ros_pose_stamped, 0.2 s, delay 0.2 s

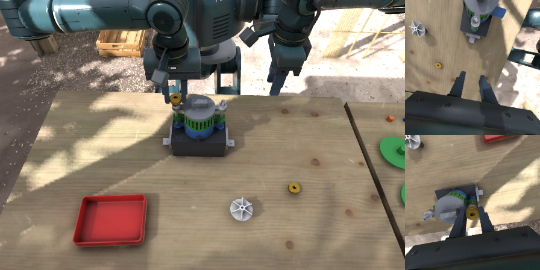R 392 -49 190, 0 0 -100, 7 -100 0, 27. L 374 176 221, -1 0 -100, -100 0 1, 32. Base. Camera 822 7 640, -58 1 -81, -1 100 2
right_pose: {position: {x: 0.3915, y: -0.0492, z: 0.1899}, orientation: {x: 0.999, y: 0.033, z: 0.002, w: 0.001}}
right_gripper: {position: 0.0274}
left_pose: {position: {x: 0.3738, y: 0.1765, z: 0.2211}, orientation: {x: 0.706, y: -0.708, z: -0.003, w: 0.001}}
left_gripper: {position: 0.0319}
base: {forward: 0.0000, left: 0.0000, turn_left: 0.000}

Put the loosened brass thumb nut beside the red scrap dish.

right_pose: {position: {x: 0.3929, y: -0.0495, z: 0.1926}, orientation: {x: 0.956, y: 0.293, z: 0.006, w: 0.001}}
right_gripper: {position: 0.0182}
left_pose: {position: {x: 0.3738, y: 0.1767, z: 0.2211}, orientation: {x: 0.706, y: -0.708, z: -0.003, w: 0.001}}
